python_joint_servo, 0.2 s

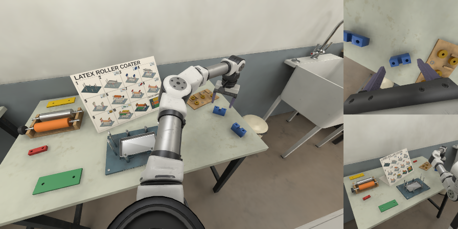R joints 14 101 103 57 74 85 -28, 737 -444 84, 1 0 -100, 66 75 0, 86. Torso joints 606. Base. Head -15 45. Camera 248 -22 579, 68 -19 -71, -27 -96 0
arm.servo_j([0.245, 1.760, 1.794, 0.995, 1.294, 1.486, -0.487])
arm.gripper.move(0.086)
torso.move(0.606)
base.move(0.000, 0.000, 0.000)
head.move(-0.268, 0.788)

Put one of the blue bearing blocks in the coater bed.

arm.servo_j([0.251, 1.743, 1.802, 0.989, 1.303, 1.471, -0.490])
